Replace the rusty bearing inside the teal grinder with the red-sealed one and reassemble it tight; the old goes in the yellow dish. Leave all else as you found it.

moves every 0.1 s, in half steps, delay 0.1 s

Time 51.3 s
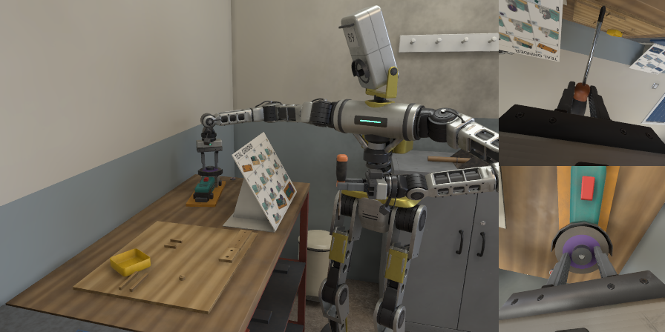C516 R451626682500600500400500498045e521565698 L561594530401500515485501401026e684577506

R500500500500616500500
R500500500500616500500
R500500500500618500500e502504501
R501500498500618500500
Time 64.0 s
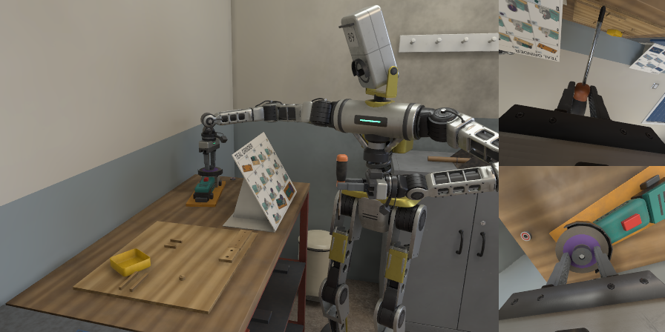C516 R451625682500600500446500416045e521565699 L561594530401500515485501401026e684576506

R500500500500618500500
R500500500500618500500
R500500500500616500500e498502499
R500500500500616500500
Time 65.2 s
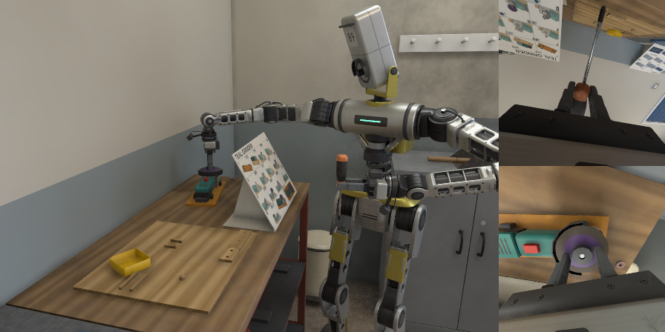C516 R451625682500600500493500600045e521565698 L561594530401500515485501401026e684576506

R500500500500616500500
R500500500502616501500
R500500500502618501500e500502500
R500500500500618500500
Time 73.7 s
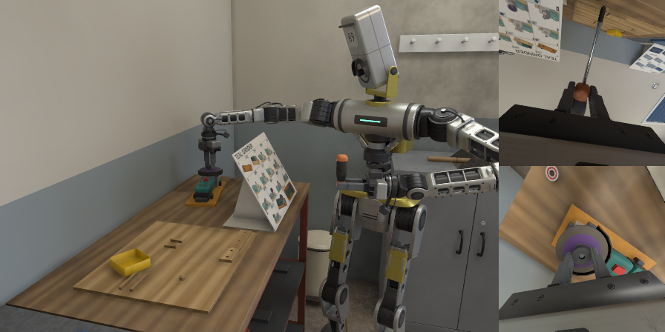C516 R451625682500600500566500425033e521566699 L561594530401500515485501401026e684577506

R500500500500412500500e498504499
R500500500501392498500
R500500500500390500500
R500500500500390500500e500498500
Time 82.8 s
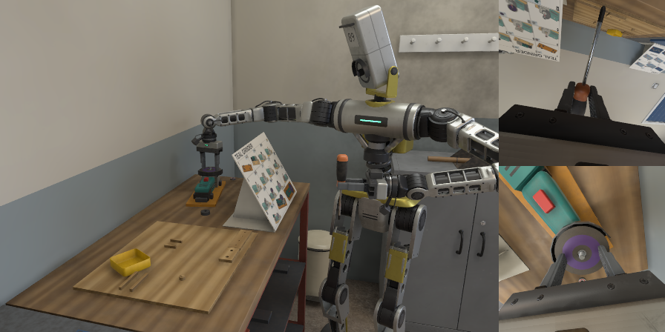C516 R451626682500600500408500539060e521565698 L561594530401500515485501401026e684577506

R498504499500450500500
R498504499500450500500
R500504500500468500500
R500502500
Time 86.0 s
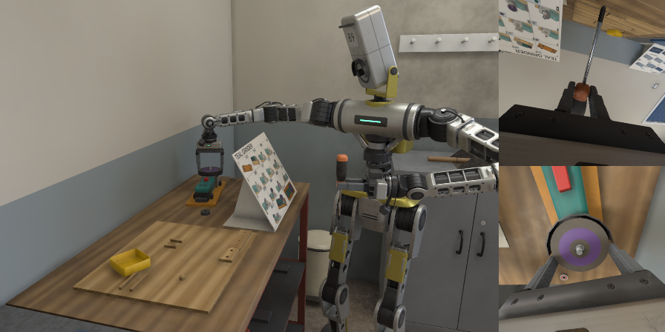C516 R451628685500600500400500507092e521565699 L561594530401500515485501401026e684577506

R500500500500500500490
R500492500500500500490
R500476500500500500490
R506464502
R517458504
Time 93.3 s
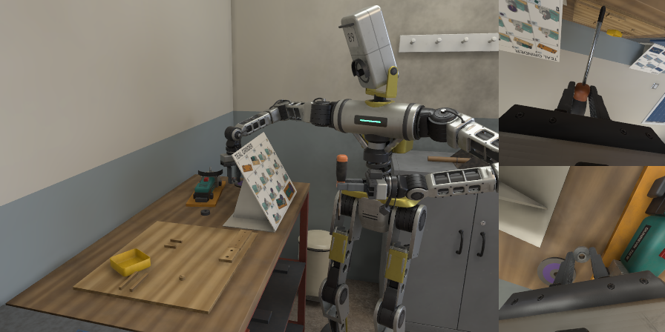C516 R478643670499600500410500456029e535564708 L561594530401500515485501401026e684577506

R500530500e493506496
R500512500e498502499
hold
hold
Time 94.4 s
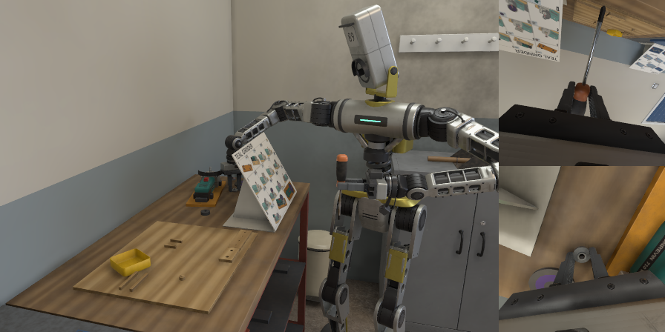C516 R478648670499600500410499456029e533564707 L561594530401500515485501401026e684577506

hold
hold
R500494500
R498476499
R500454500
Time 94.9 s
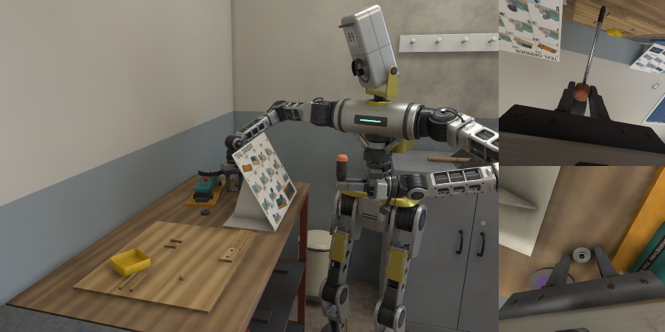C516 R478647670499600500410499456046e534564707 L561594530401500515485501401026e684577506

R500432500
R498416503e521500509
R492404504e514498507
R483408511500510500500e503496502
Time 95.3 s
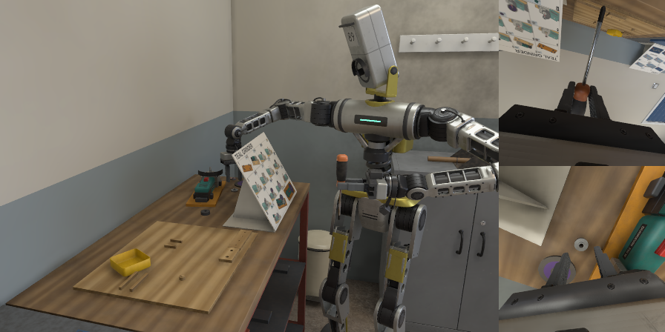C516 R478631670499600500410499456046e538563709 L561594530401500515485501401026e684576506

R473430518500534500500e491498496
R462452525498558499500e479496491
R455472528499574497500e473498487
R455486528500576500500e471498486
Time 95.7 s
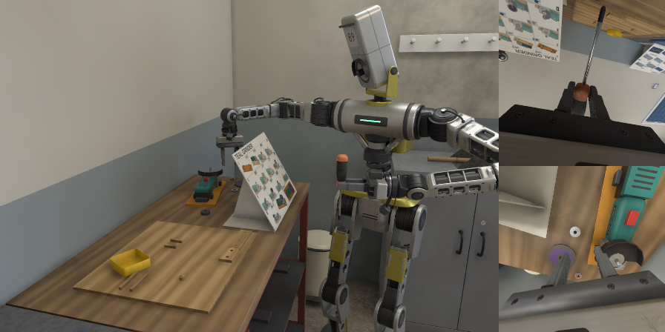C516 R471617674499600500401499485046e535562708 L561594530401500515485500401026e684577506

R460494524500562500500e479498488
R473498518500542500500
R487500508500520500500
hold
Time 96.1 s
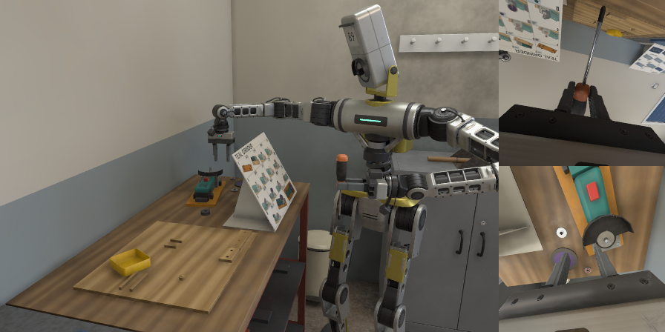C516 R464616679500600500403500526046e531562706 L561594530401500515485501401026e684576506

R500500500
hold
R500506500500500500476
R500520500
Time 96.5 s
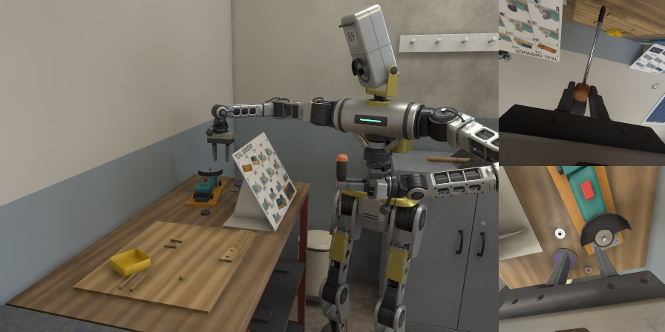C516 R464616679500600500403500526046e531562706 L561594530401500515485501401026e684576506

R500536500
R500546500502500501500
R500548500
R500540500
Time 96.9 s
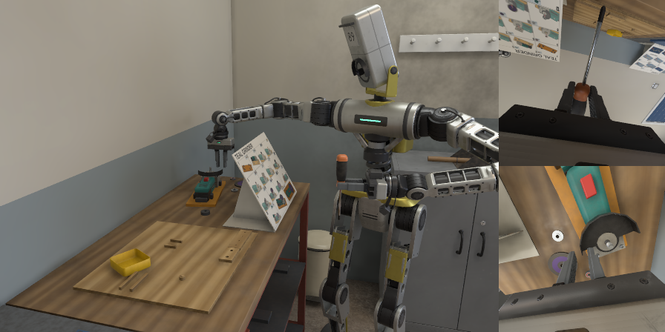C516 R464625679500600501404499526022e531562706 L561594530401500515485501401026e684576506

R500526500
R500512500
Re498508499
hold
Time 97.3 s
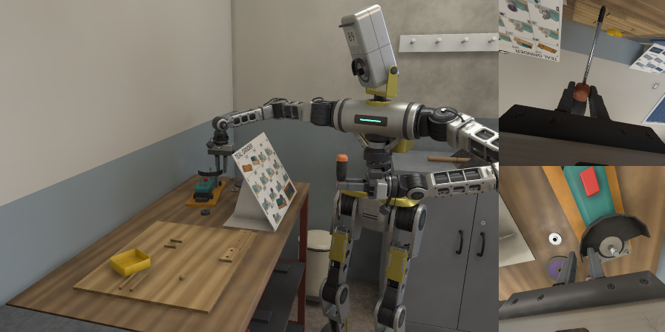C516 R464629679499600501404499526022e530562705 L561594530401500515485501401026e684576506

hold
hold
R500500500500500500478
hold
hold
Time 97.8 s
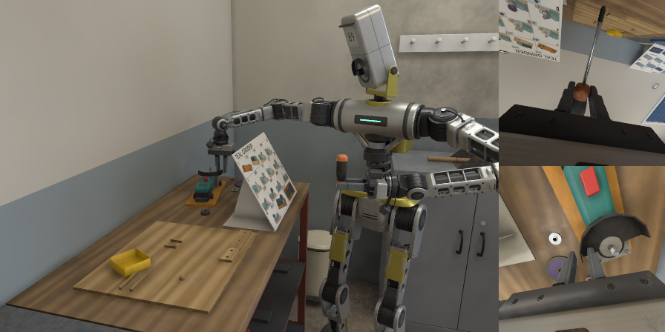C516 R464629679500600501404499526003e530563705 L561594530401500515485501401026e684577506

hold
R500492500
R500476500
R503456499500502500500
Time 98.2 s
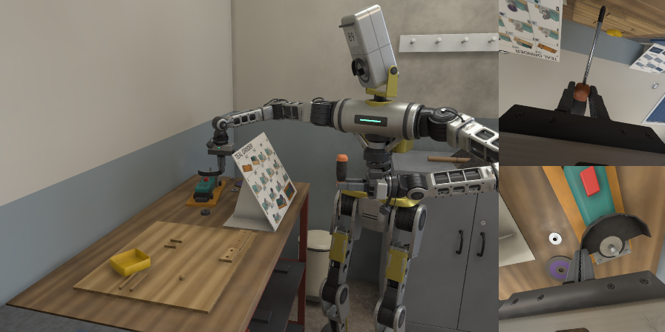C516 R464628679500600501404500526002e530562705 L561594530401500515485501401026e684577506

R504440501
R512440500500518500500
R527462499499556502500e521504512
R540486500499588502500e532510516
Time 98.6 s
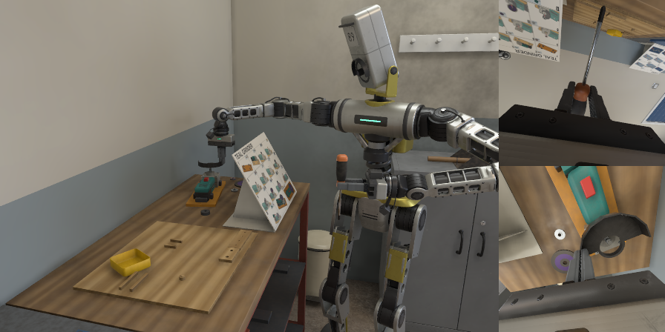C516 R466616679500600501407500537002e533562707 L561594530401500515485501401026e684577506

R545496501500600500500e535510516
R547500502500602500500e539508516
R545504501500600500500e536504514
R542508501500600500500e539510514
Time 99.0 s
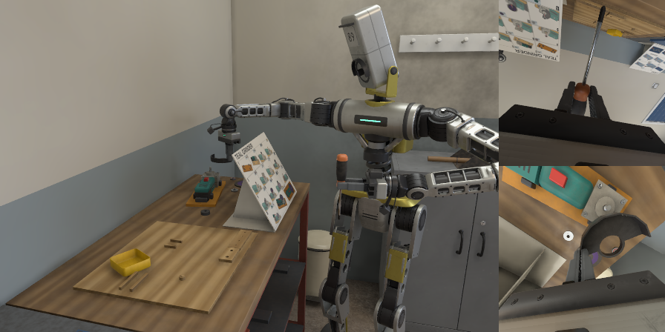C516 R476616679500600501456499590002e542563711 L561594530401500515485501401026e684577506

R538510501502600501500e534512510
R533528500502588501500
R531562501500554500500
R523586501500522500500e517512504
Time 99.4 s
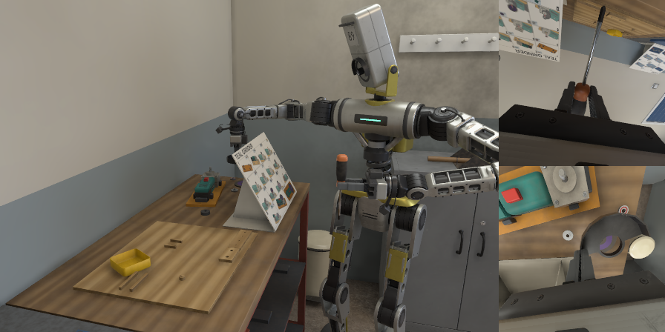C516 R484621679500600501522499598002e548565713 L561594530401500515485501401026e684576506

R512592500500506500500e503516499
R504582501e495516497
R500560500e489510495
R500536500e491504496
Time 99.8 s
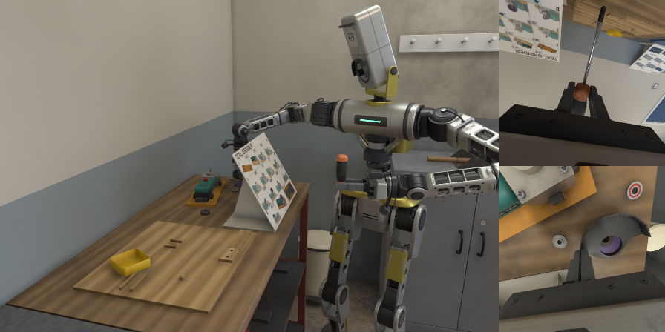C516 R486640679501600501527499596002e548569712 L561594530401500515485500401026e684577506

R500516500e497506498
Re500502500
hold
hold
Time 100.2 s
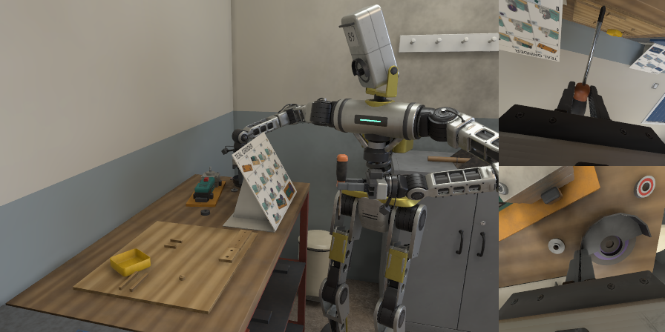C516 R486643679500600501527499596002e547569712 L561594530401500515485501401026e684577506

R500502500500500500540
hold
hold
hold
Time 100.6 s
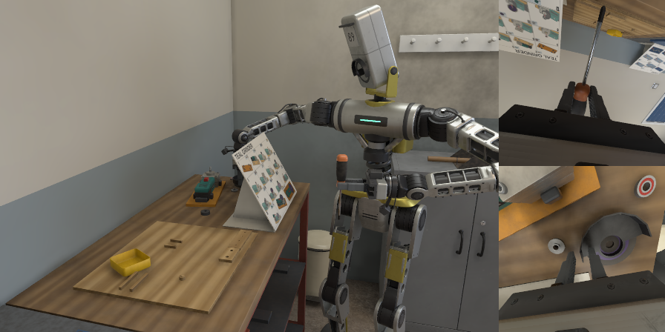C516 R486643679500600501527499596042e547569712 L561594530401500515485501401026e684577506

R500490500
R500468500
R498448496500498500500
R492434480500494500500e496494499
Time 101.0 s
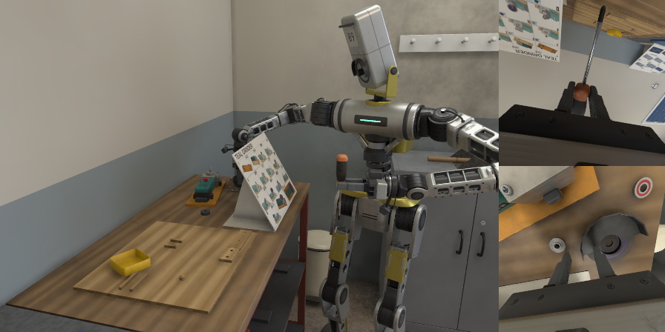C516 R486639679500600501526499596042e548567712 L561594530401500515485501401026e684577506

R481426459500488500500
R471424435500482500500
R465424419501476498500e428488474
R459424413500474500500e419492463
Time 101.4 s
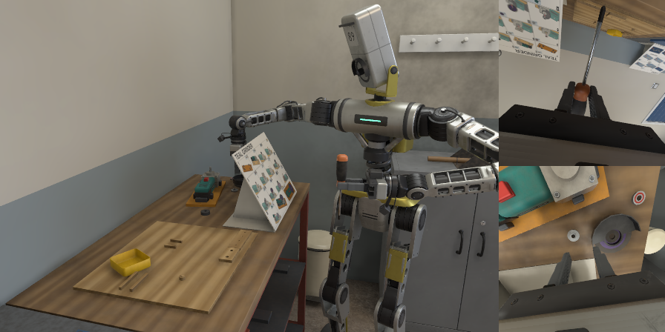C516 R482625671500600501518499598042e542566711 L561594530401500515485501401026e684576506

R460426412500474500500e419488459
R464428409498474499500e418482451
R469430405501474498500
R475432400500474500500
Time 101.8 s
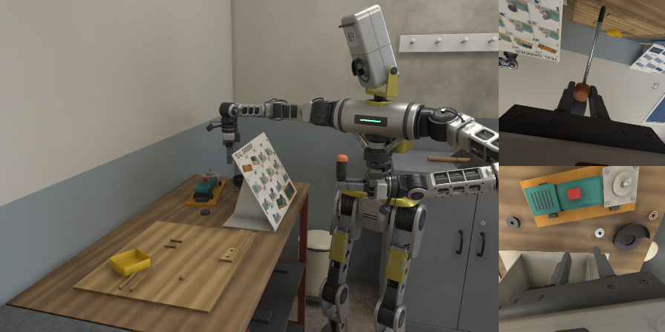C516 R473606649500600501496499600042e520562698 L561594530401500515485501401026e684577506

R482438397500474500500
R487442393500474500500
R490444391500472500500
R493446390498472499500
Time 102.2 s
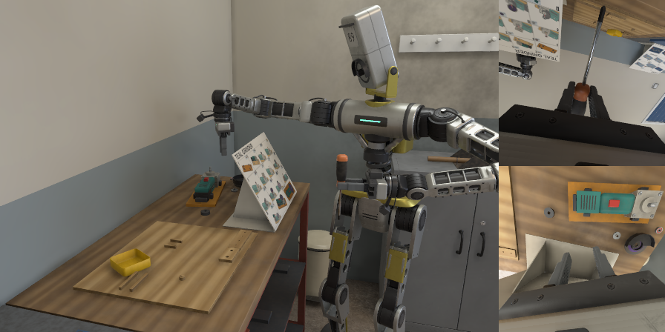C516 R470593626500600501476499597042e506556682 L561594530401500515485500401026e684577506

R500442395499474502500e457466417
R519434405499474502500
R544432419500472500500
R571442432500472500500
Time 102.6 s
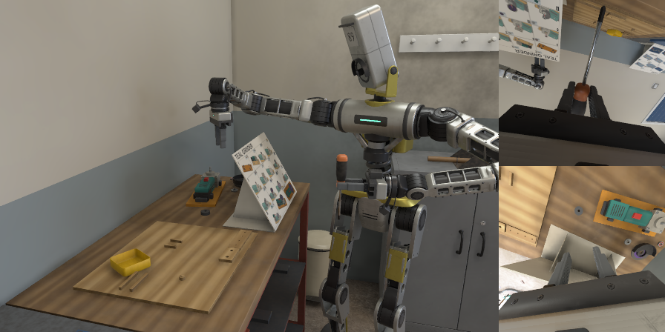C516 R472579605500600501457499590042e498549665 L561594530401500515485501401026e684577506

R590456439500474500500
R601474442498474499500
R603488438498474499500e496472459
R605494435500474500500e499462451
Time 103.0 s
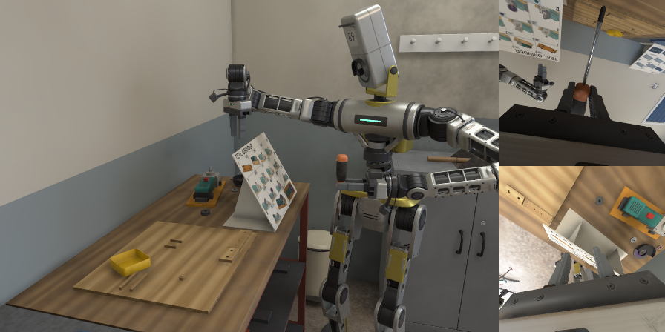C516 R492571591500600501440499580042e496544656 L561594530401500515485501401026e684577506

R605494435500474500500e499462440
R605494435499474497500e500470431
R605494435499474497500e504472421
R605494435498474499500e510472416
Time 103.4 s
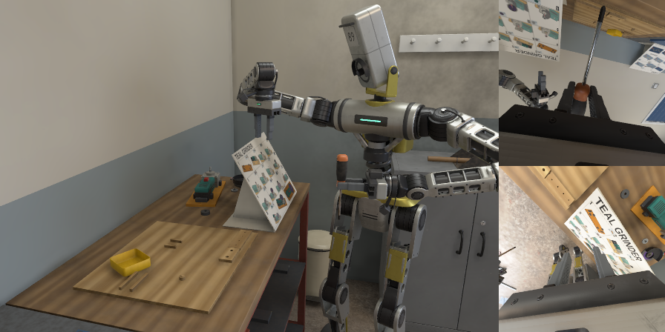C516 R512570579499600501427499568042e496538645 L561594530401500515485500401026e684577506

R605494435498474499500e518470411
R604494437499474497500
R601494437498474499500
R596498441500474500500
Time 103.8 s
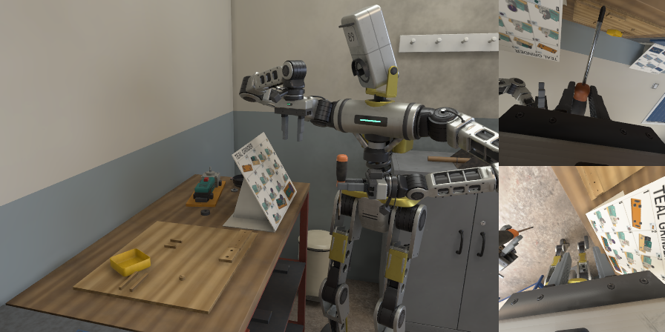C516 R537568564500600501414499550042e502531620 L561594530401500515485501401026e684577506

R580504452500478500500
R548520467498482499500
R530524465498484499500
R535512437499480497500
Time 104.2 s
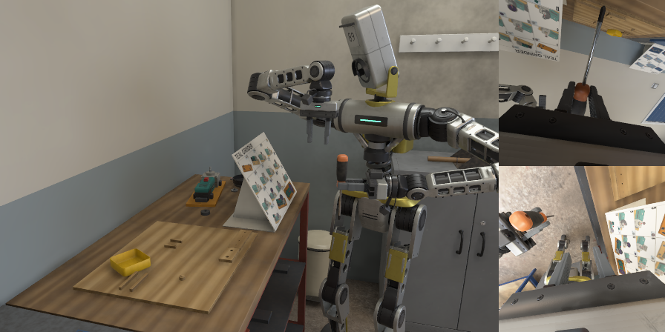C516 R551570555499600501407499537042e507530609 L562594530401500515485501401026e684577506

R546496408498476499500
R550492406500478500500
R543494420500482500500
R528496442498486499500
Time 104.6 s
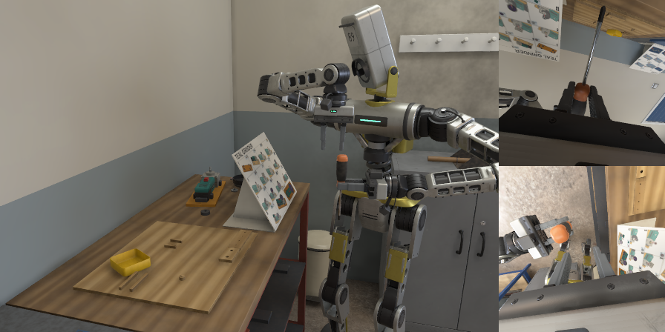C516 R561570536500600501402500521042e521530591 L561594530401500515485501401026e684577506

R517496463497490501500
R507498483
hold
hold
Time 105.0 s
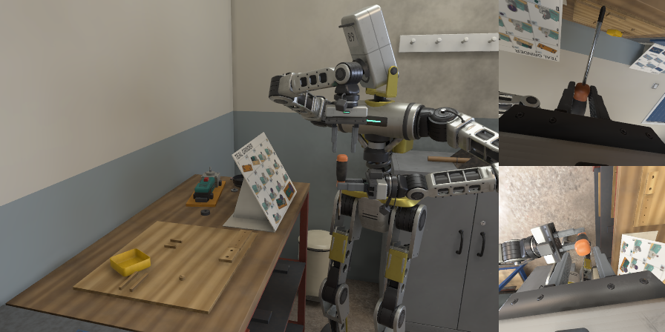C516 R565570529500600500401499515042e525530587 L561594530401500515485501401026e684577506

R498524499500500500514
R498550499
R496570499
R496576499
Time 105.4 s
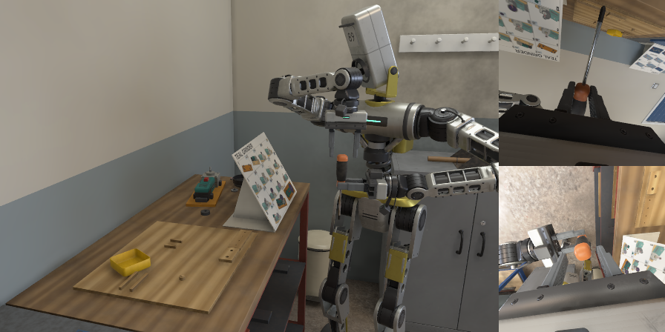C516 R565577529499600500401499515056e523534587 L561594530401500515485501401026e684577506

R500568500
R502550501
R500526500
hold
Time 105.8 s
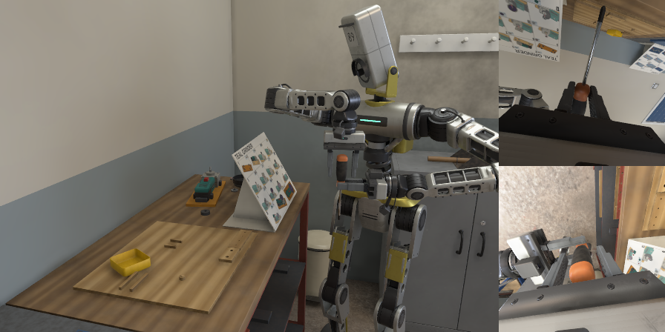C516 R564590529499600500401499515056e521540586 L561594530401500515485501401026e684577506

hold
hold
R500500500498500499460
R500500500498500499460
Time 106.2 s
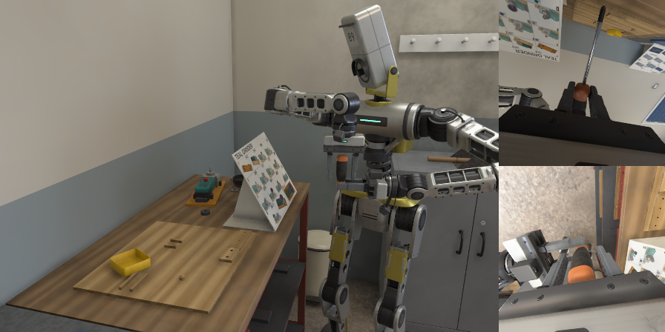C516 R564590529500600500401500515035e521540587 L561594530401500515485501401026e684577506

R500500500501500498465
hold
hold
hold
L500500500499500502534
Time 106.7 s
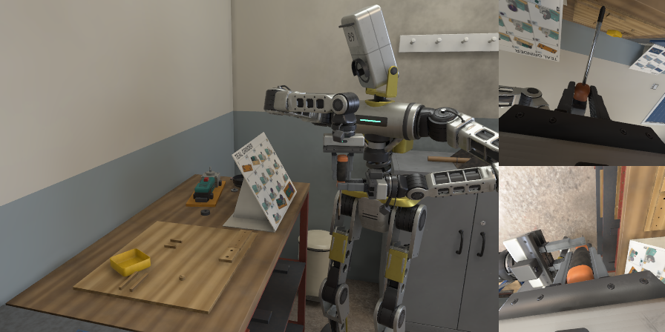C516 R564590529500600500401500515029e521540587 L561594530401500515485501401026e684577506

hold
hold
hold
R489496502499506502500
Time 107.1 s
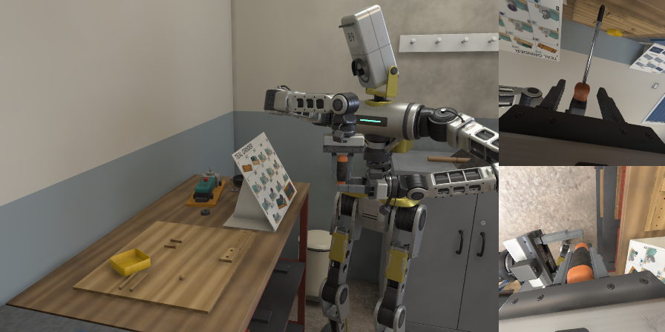C516 R564590529501600500401500515029e521540587 L561594530401500515485501401060e684577506

R468488505499516502500
R441478509500528500500
R417470513501540498500
R402460517500548500500
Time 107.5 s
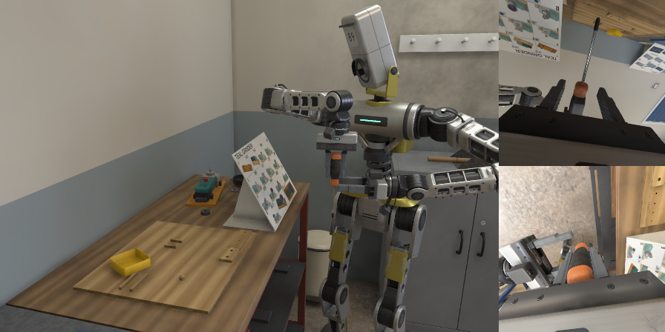C516 R558588530500600500403500526029e517539590 L561594530401500515485500401060e684577506

R397448518500552500500e469472551
R395446525502556501500
R393454532502558501500
R389472542500556500500
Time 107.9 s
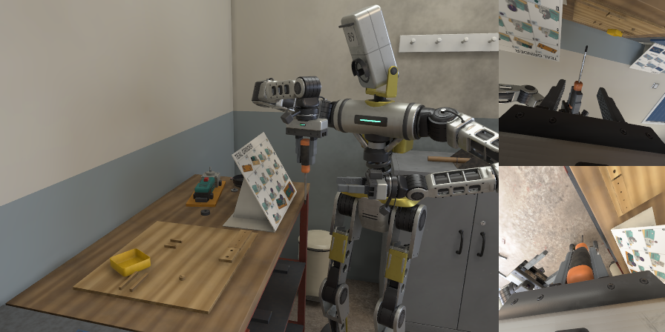C516 R533577535500600500424500565029e508533604 L561594530401500515485500401060e684577506

R389488549500556500500
R389496552502556501500
R390498555502554501500
R390500555500554500500
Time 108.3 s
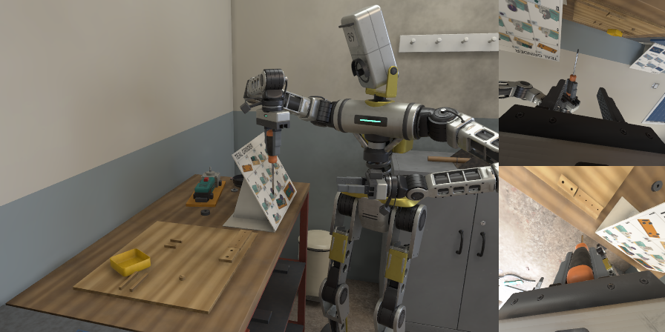C516 R509574546501600500458500591029e501535617 L561594530401500515485500401060e684577506

R390500555499556502500
R392502558502556501500
R396502563502556501500
R406506574500558500500e490504556
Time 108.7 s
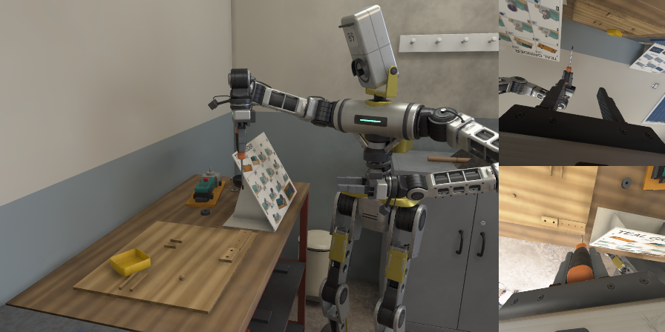C516 R485574558501600500498500600029e498537628 L561594530401500515485500401060e684577506

R418508588499560502500
R436512601502558501500
R452518610502556501500
R461520613500556500500
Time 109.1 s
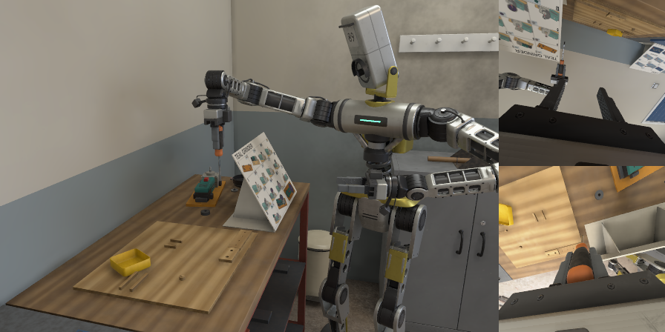C516 R468577578500600500541500591029e496540645 L561594530401500515485500401060e684577506

R465518616500556500500
R466518617500554500500
R469518616501554498500 L500500500
R474518619503556499500
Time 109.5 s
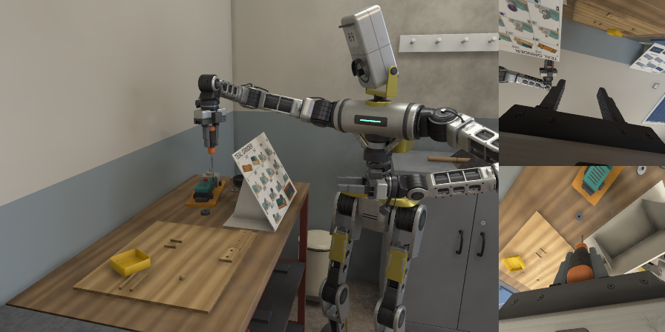C516 R461581603500600499575500566029e498546664 L561594530401500515485500401060e684577506

R480514618502556501500
R489508619500556500500
R496504622500556500500
R500504595500542500500
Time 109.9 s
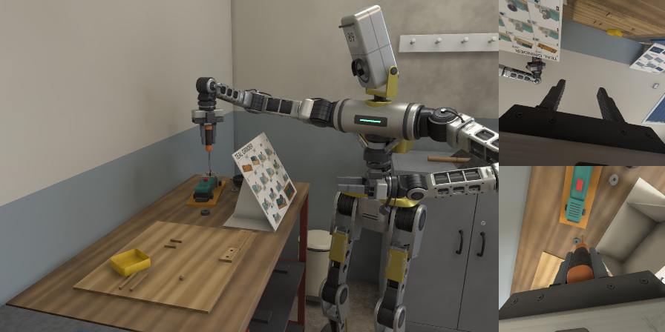C516 R457584629500600499596500529029e505554681 L561594530401500515485500401060e684577506

R501502546501520498500
hold
hold
hold
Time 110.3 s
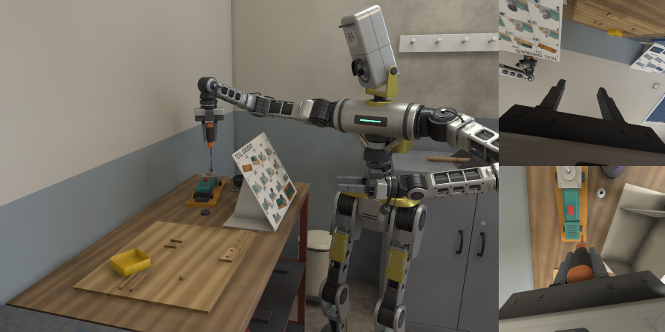C516 R457584638500600500599500515029e506556683 L561594530401500515485501401060e684577506

R501500520500508500500
R501498542500518500500
R505498551499522502500
R505500551500524500500
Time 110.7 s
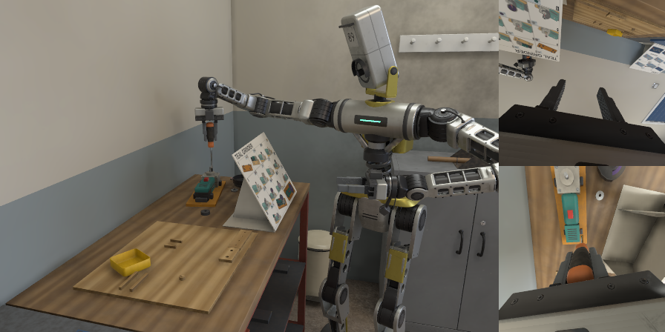C516 R457584644500600500600500507029e509558687 L561594530401500515485500401060e684577506

R503500554500524500500
R503500572500532500500e529504533 Le500500500
R506500590500540500500e536498543
R505496599503546499500e537494539
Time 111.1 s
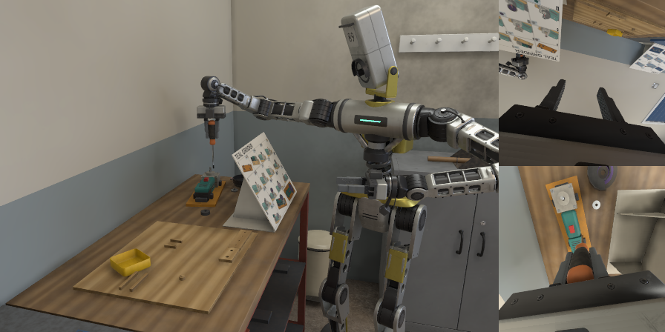C516 R458584658500600499599500485029e515559693 L561594530401500515485500401060e684577506

R497490592502546501500e528490526 Le500500500
R495510562500542500500e523488523
R497544529500538500500e523490520
R499560509500532500500e522494514
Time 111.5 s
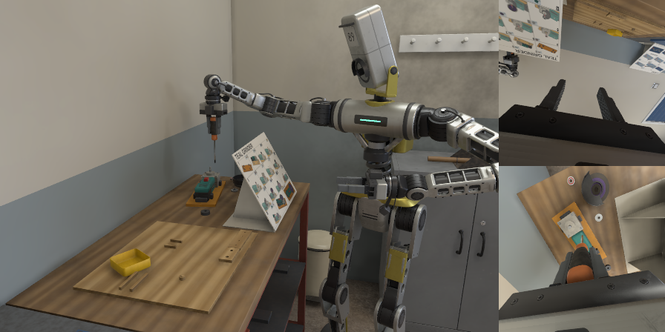C516 R458586674500600500589500454029e521557699 L561594530401500515485500401060e684576506

R499554502500524500500
R501532498500514500500
R501512498500506500500
hold
